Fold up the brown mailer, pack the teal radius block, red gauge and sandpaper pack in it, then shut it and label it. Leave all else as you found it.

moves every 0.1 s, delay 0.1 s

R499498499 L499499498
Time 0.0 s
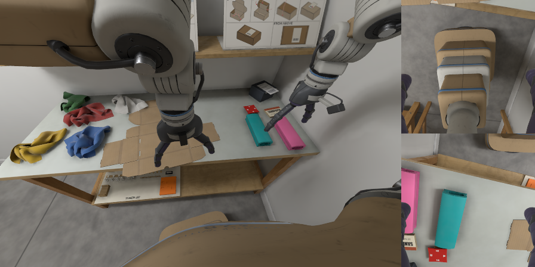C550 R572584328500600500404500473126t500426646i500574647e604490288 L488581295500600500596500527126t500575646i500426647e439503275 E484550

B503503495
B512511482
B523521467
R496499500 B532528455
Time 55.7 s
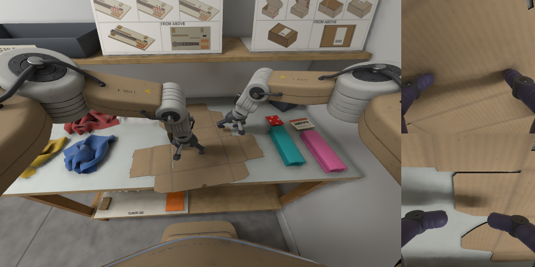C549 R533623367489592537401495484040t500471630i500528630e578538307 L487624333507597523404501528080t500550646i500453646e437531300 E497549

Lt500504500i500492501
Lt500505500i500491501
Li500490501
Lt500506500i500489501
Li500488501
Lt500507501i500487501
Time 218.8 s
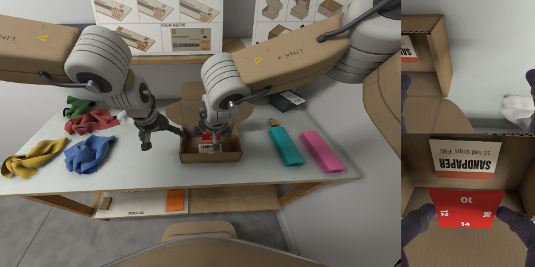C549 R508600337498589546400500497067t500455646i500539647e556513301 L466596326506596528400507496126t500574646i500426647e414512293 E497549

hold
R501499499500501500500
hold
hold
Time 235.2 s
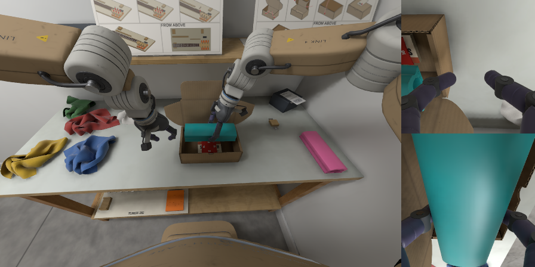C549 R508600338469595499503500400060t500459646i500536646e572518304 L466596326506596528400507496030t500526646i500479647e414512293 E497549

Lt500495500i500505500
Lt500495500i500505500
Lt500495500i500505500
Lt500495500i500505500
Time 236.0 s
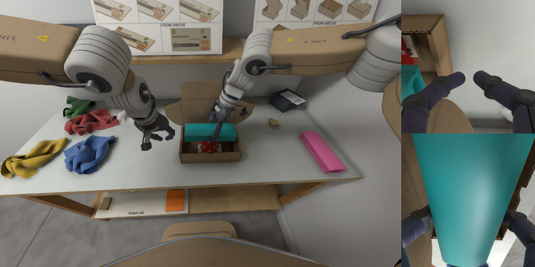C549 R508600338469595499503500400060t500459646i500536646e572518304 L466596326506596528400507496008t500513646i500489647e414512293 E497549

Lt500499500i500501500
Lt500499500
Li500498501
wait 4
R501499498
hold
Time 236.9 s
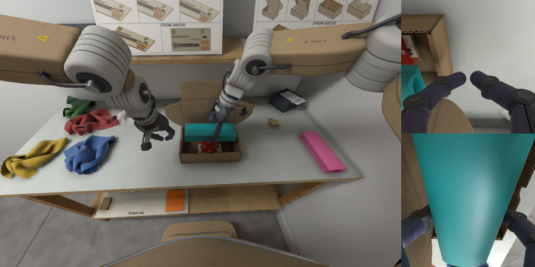C549 R509600338469595499503500400060t500459646i500536646e572518304 L466596326506596528400507496004t500511646i500490647e414512293 E497549

hold
hold
R501515499
R501531499
R501537499
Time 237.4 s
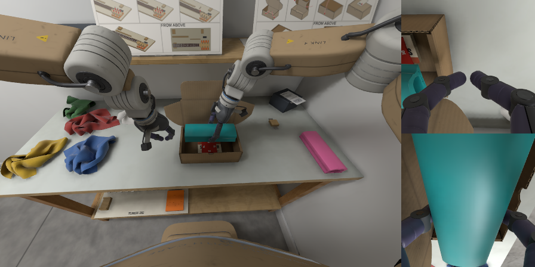C549 R509603338469595499503500400060t500459646i500536646e573520304 L466596326506596528400507496004t500511646i500490647e414512293 E497549

R501534499
R500525498
R500518498t500518497i500473493
R500509499t500506500i500491499
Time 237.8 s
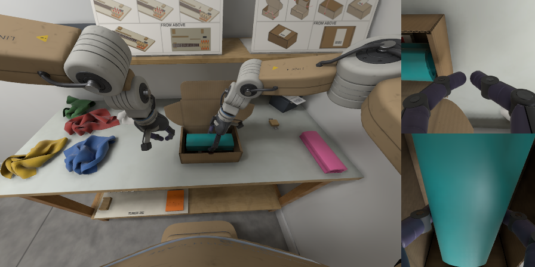C549 R509617338469595498503499400060t500459646i500536646e572529306 L466596326506596528400507496004t500511646i500490647e413512293 E497549

Rt500499500i500501500
Rt500497500i500503500
Rt500495500i500504500
Rt500488500i500514500
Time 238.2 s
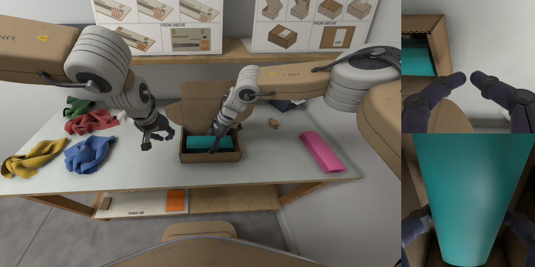C549 R509620338469595499503500400065t500457646i500539647e571531307 L466596326506596528400507496004t500511646i500490647e414512293 E497549

Ri500514500
Rt500491500i500508500
Rt500495499
hold
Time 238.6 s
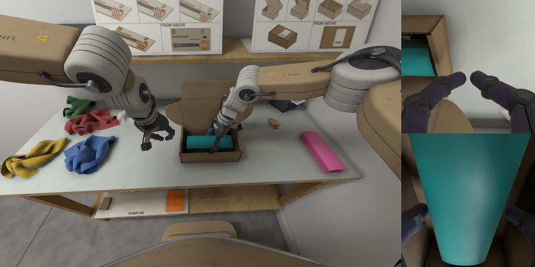C549 R509620338469595499503500400089t500446646i500551647e571531307 L466596326506596528400507496004t500511646i500490647e414512293 E497549

Rt500499499
Ri500499500
Rt500501500
Rt500501501
Rt500502501
R501496498t500503501
R502480495t500504500
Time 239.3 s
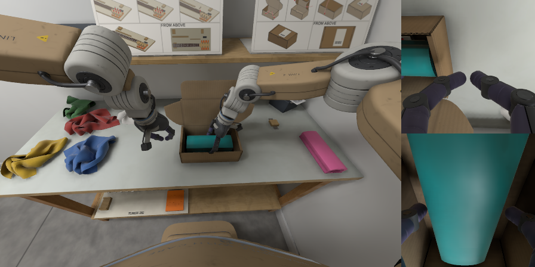C549 R509620338469595499503500400089t500445646i500551647e571531307 L466596326506596528400507496004t500511646i500490647e414512293 E497549

R503462491e509474495
R504455485e511470493
R504458483e511473492
R503473488
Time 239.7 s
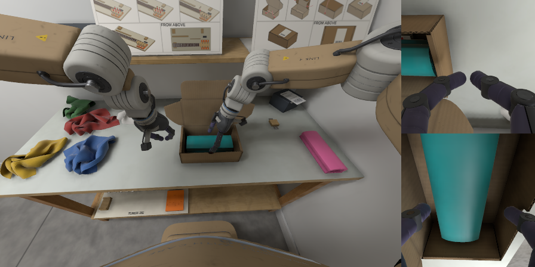C549 R510607335468595500503500400084t500449646i500550647e575522305 L466596326506596528400507496004t500511646i500490647e414511293 E497549

R501489495
hold
hold
B500499500
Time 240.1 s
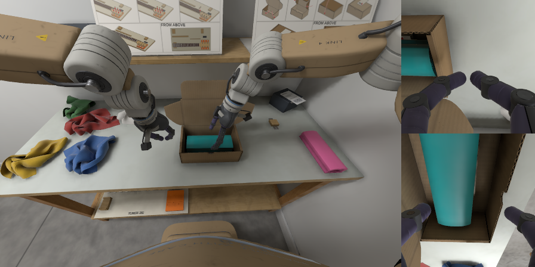C549 R511601332468595499503500400084t500449646i500550647e577518303 L466596326506596528400507496004t500511646i500490647e413512293 E497549

B498491497
B496478494
R504498498500500501500 B494469492
B495472493
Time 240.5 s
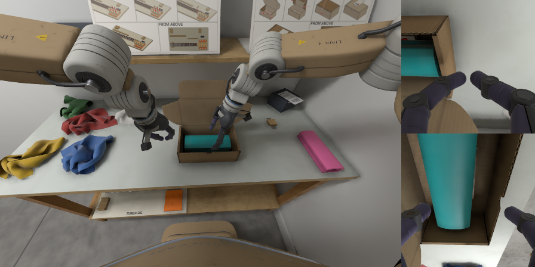C549 R511601332469595499503500400084t500449646i500550647e579518303 L466596326506596528400508496004t500511646i500490647e416511293 E497549

B497485496
hold
hold
R497499499
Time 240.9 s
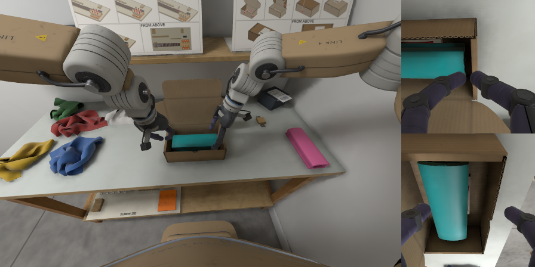C549 R510601332468595499503500400084t500449646i500550647e576518303 L465596326505596528400507496004t500510646i500490647e411512293 E497549

hold
hold
hold
hold
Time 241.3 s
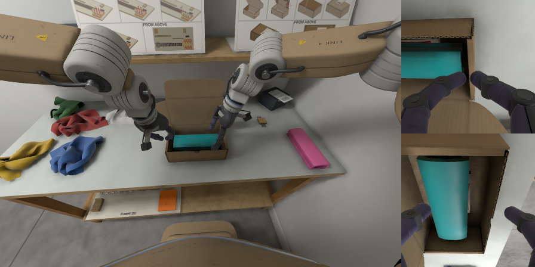C549 R510601332468595499503500400084t500449646i500550647e577518303 L466596326506596528400507496004t500510646i500490647e413511293 E497549

R483499500500499497500t500503500i500496500 L483494498500499492500
R468499502501499494500t500510500i500489500 L468489497499499485500
R459502504501499491500t500510500i500489500 L457488497498499481500
R464507507501499492500t500508500i500489500 L457488497498499480500
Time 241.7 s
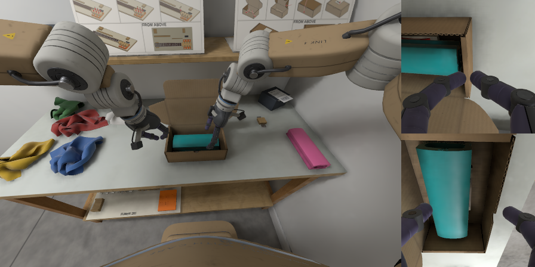C549 R504601333472596499504500400076t500453646i500546647e568517304 L459594326515595528402517495004t500510646i500490647e400513289 E497549

R478516513501499495500t500505500i500488500 L460487497498499480500
R491522518t500509500i500488500 L463488498498499481500
R499516513t500511500i500488500 L470490505498499481500
R502506505t500512500i500494500 L477494513498498481500
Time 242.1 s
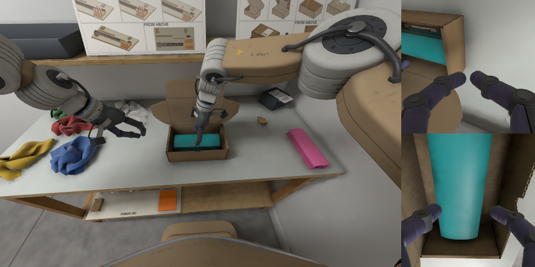C549 R495607339480598498505499400052t500463646i500532647e550522302 L444589325540588526410543493004t500510646i500490647e375522273 E497549

Rt500505500i500495500 L487498525498498481500
Rt500505500 L495501534498499481500e501515507
Rt500503499i500494498 L499503538499499481500e508515515
R501499498t500503500i500499500 L500504538499498481500e510518519
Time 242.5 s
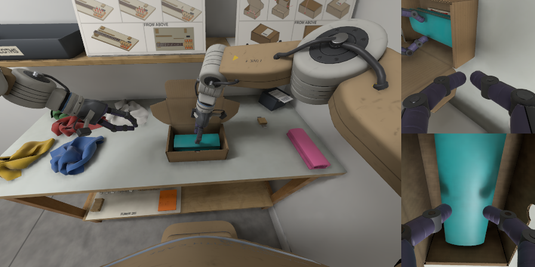C549 R495609340480598499505500400034t500474646i500524647e549524303 L438588335563574524426566489004t500510646i500490647e369530268 E497549

L501504537499498481500
R501499498 L503503536499498482500
L511502538500498487500
L520501537500498492500
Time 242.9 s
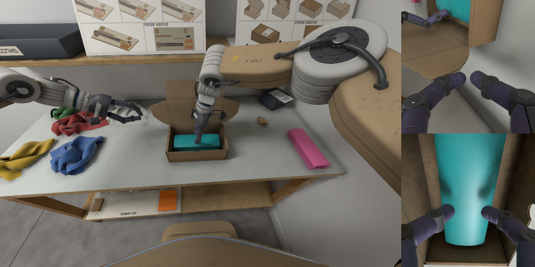C549 R495609340480598499505500400030t500476646i500523647e549524302 L438589351580556524446583486004t500510646i500490647e375538276 E497549

L532499522
R502500498 L538498505
R501506497 L527498496
R501512498 L511498497
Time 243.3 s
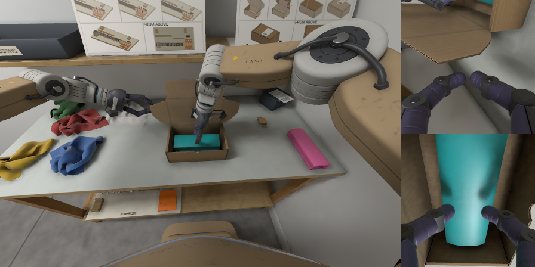C549 R495609340480598499505500400030t500477646i500523647e549524302 L449590361583550524452587485004t500510646i500490647e384542284 E497549

R501510499
hold
hold
hold
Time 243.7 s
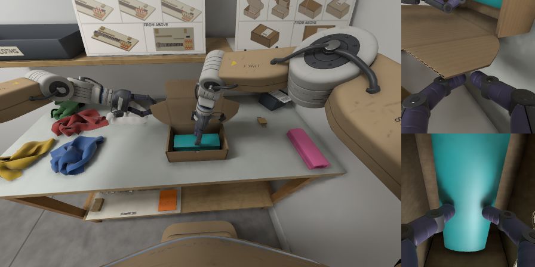C549 R495612340479598499505500400030t500477646i500524646e548526303 L451590361583550525452587485004t500510646i500490647e384542285 E497549

Ri500499500 L502498499
Rt500499500 L503498499
L504498499
hold
Rt500501500i500498500
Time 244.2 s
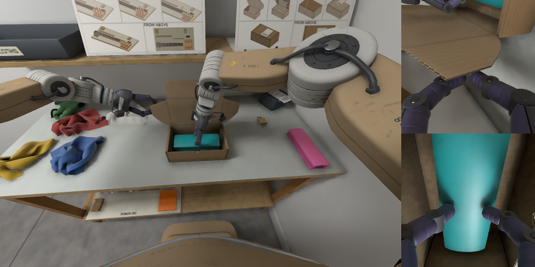C549 R495612340479598499505500400030t500477646i500524646e548526303 L452590361583550525452587485004t500510646i500490647e385542285 E497549

Rt500504499i500493499
Rt500506499i500491498
L501499490
L502499479500498500500
L503499472500496500500
Rt500503499i500495499 L506498470500496500500
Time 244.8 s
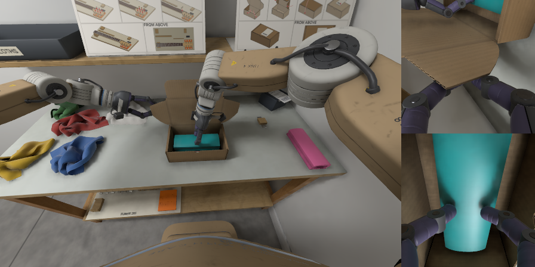C549 R494612340479598499505500400026t500479645i500521645e548526303 L452590357583550526452587485004t500510646i500490647e381543282 E497549

Rt500501500i500499501 L511498471500495500500e482502480
Rt500499500i500501501 L516498474500494500500
L521498477500493500500
Ri500502502 L526498482500491500500
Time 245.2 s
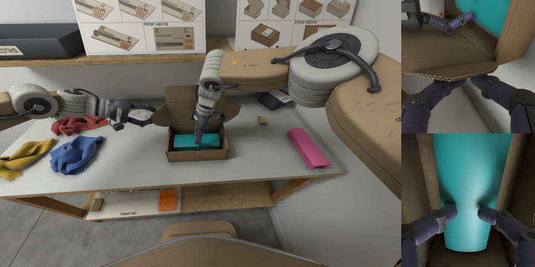C549 R495612340479598500505501400022t500479645i500518644e549526303 L456590346580550533453586481003t500511646i500491646e373544273 E497549

Rt500499501i500503502 L529498488500490499500
L530498495500489499500i500496501
Ri500504502 L531498502500488500500i500496502
Rt500498501 L529499509500488500500i500496502
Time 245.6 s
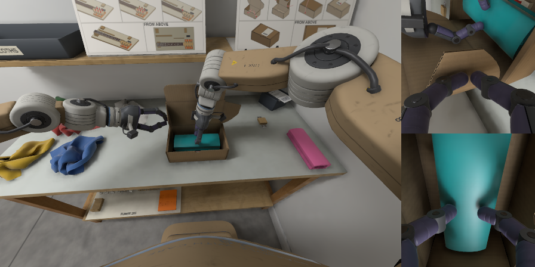C549 R495612341479598499505500400023t500479645i500518644e549526303 L466590342575550544457587474002t500511646i500492646e373547274 E497549

L526499515500488500500i500496502
L522499519500488500500
L518498519501490500500i500496501
L513498518501493500500e519498515
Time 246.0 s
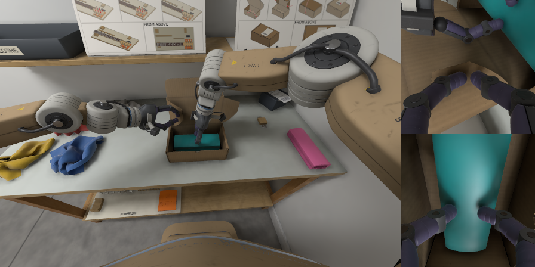C549 R495612341479598500505501400023t500479645i500518644e548526303 L476590348566550556462586467003t500511646i500491646e381548282 E497549

L507499513500495500500
hold
L496499492500503501500
L490499480501507501500
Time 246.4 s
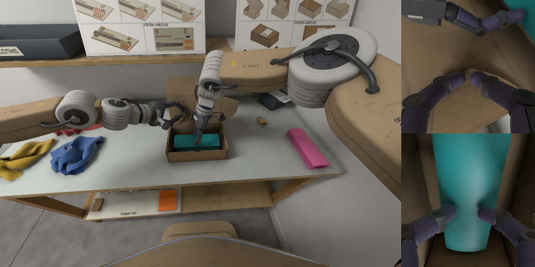C549 R494612341479598499505501400023t500479645i500518644e548526303 L479590354562550561465587464005t500511646i500489647e386548286 E497549

L483499476501511500500
L479499477500513500500
L474498482500514500500i500500501
L472499487500514500500
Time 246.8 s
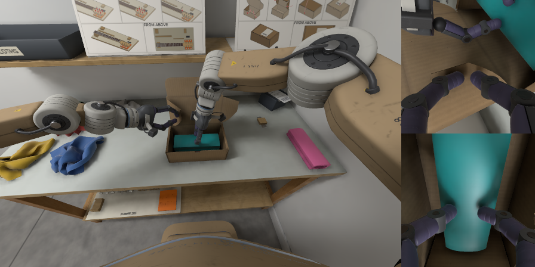C549 R494612341479598500505501400023t500479645i500518644e548526303 L473590345569550552460587470006t500511646i500488647e377548279 E497549

L479499492499510500500i500501500
Li500502499
hold
hold
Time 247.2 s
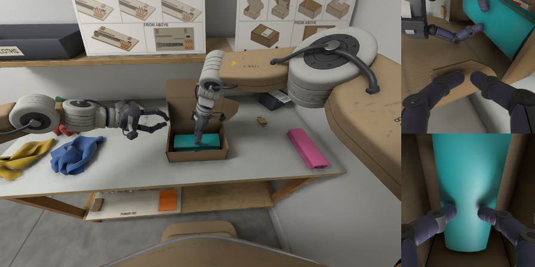C549 R495612341479598500505501400023t500479645i500518644e548526303 L464590341575550542457587475006t500511646i500488647e372547273 E497549

R502498497 L493498489501502502500
R503491497500499501500t500501500i500501501 L487498480502505504500
R506480494504495503500t500509497i500490497 L491498480503509507500
R511472490509490505500t500517494i500478491 L501498486504512511500t500506500i500495500
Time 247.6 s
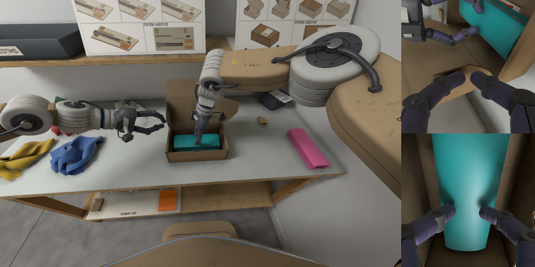C549 R495611340479598499505500400026t500478646i500520646e549525303 L462590337575551541454586478005t500511646i500489647e370546269 E497549

R518473490512487507500t500502501i500499502 L509497489504514513500t500516500i500485500
R522478493512487508500t500498503i500504504 L511498489504514513500
R527481496511486508500t500498503i500505505 L511498488504514513500e513482515
R530484497511486507500t500502501i500498501 L512499488504514513500
